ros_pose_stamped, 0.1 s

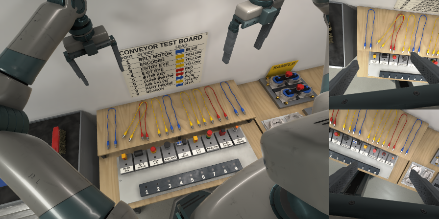R 444 -279 1447, 0 0 -100, 0 -100 0, 128. L 655 175 1395, 0 0 -100, 0 -100 0, 128. Base. Camera 118 164 1861, 51 -21 -84, -46 -88 -6
right_pose: {position: {x: 0.4440, y: -0.2788, z: 1.4474}, orientation: {x: -1.000, y: 0.000, z: 0.001, w: 0.001}}
right_gripper: {position: 0.1280}
left_pose: {position: {x: 0.6555, y: 0.1746, z: 1.3954}, orientation: {x: -1.000, y: 0.000, z: 0.001, w: 0.001}}
left_gripper: {position: 0.1280}
base: {forward: 0.0000, left: 0.0000, turn_left: 0.000}

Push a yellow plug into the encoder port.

right_pose: {position: {x: 0.4435, y: -0.2768, z: 1.4482}, orientation: {x: -1.000, y: 0.000, z: 0.001, w: 0.001}}
left_pose: {position: {x: 0.6551, y: 0.1764, z: 1.3955}, orientation: {x: -1.000, y: -0.001, z: 0.001, w: 0.001}}
base: {forward: 0.0026, left: 0.0263, turn_left: -0.097}
